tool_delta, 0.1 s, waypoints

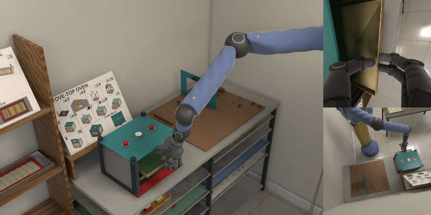R -8 1288 1528, -29 92 28, 66 40 -63, 5, tips 0 -15 158, 15 13 160, -15 13 160. Base. Camera 1440, -1 54 84, 100 2 0

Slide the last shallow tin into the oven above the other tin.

R500489502524500500507t500497500i500504500m500504500 B500500500
